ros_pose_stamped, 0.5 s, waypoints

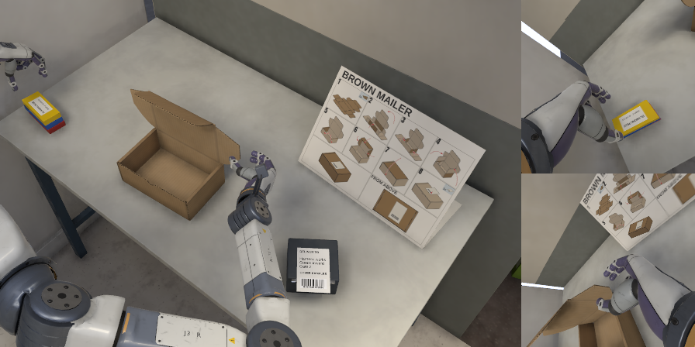R 638 -117 197, 31 93 -18, 85 -35 -38, 46, tips 15 16 124, 24 77 125, 6 78 125, -10 40 66, -21 39 59. L 510 576 152, 0 0 -100, -99 12 0, 72, tips 15 -3 125, 23 -91 127, 6 -89 127, -10 -40 89, -20 -36 72. Base. Camera -1 -675 1219, 48 38 -79, 63 -78 0
right_pose: {position: {x: 0.6385, y: -0.1173, z: 0.1971}, orientation: {x: -0.698, y: -0.318, z: -0.436, w: 0.471}}
right_gripper: {position: 0.0464}
right_thumb: {thumb_x: 0.0149, thumb_y: 0.0161, thumb_z: 0.1243}
right_index: {index_x: 0.0238, index_y: 0.0774, index_z: 0.1251}
right_middle: {middle_x: 0.0059, middle_y: 0.0775, middle_z: 0.1249}
right_ring: {ring_x: -0.0098, ring_y: 0.0402, ring_z: 0.0660}
right_little: {little_x: -0.0210, little_y: 0.0388, little_z: 0.0595}
left_pose: {position: {x: 0.5100, y: 0.5759, z: 0.1520}, orientation: {x: -0.662, y: 0.750, z: 0.001, w: 0.001}}
left_gripper: {position: 0.0724}
left_thumb: {thumb_x: 0.0150, thumb_y: -0.0027, thumb_z: 0.1255}
left_index: {index_x: 0.0226, index_y: -0.0913, index_z: 0.1269}
left_middle: {middle_x: 0.0057, middle_y: -0.0889, middle_z: 0.1266}
left_ring: {ring_x: -0.0103, ring_y: -0.0396, ring_z: 0.0885}
left_little: {little_x: -0.0201, little_y: -0.0362, little_z: 0.0720}
base: {forward: 0.0000, left: 0.0000, turn_left: 0.000}

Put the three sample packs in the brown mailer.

right_pose: {position: {x: 0.6386, y: -0.1173, z: 0.1969}, orientation: {x: -0.698, y: -0.318, z: -0.435, w: 0.471}}
right_gripper: {position: 0.0451}
right_thumb: {thumb_x: 0.0154, thumb_y: 0.0151, thumb_z: 0.1245}
right_index: {index_x: 0.0239, index_y: 0.0775, index_z: 0.1251}
right_middle: {middle_x: 0.0060, middle_y: 0.0780, middle_z: 0.1255}
right_ring: {ring_x: -0.0098, ring_y: 0.0411, ring_z: 0.0661}
right_little: {little_x: -0.0207, little_y: 0.0387, little_z: 0.0595}
left_pose: {position: {x: 0.5101, y: 0.5758, z: 0.1518}, orientation: {x: -0.656, y: 0.755, z: 0.000, w: 0.000}}
left_gripper: {position: 0.0959}
left_thumb: {thumb_x: 0.0150, thumb_y: 0.0099, thumb_z: 0.1237}
left_index: {index_x: 0.0209, index_y: -0.1036, index_z: 0.1249}
left_middle: {middle_x: 0.0043, middle_y: -0.1042, middle_z: 0.1255}
left_ring: {ring_x: -0.0127, ring_y: -0.1032, ring_z: 0.1213}
left_little: {little_x: -0.0280, little_y: -0.0992, little_z: 0.1055}
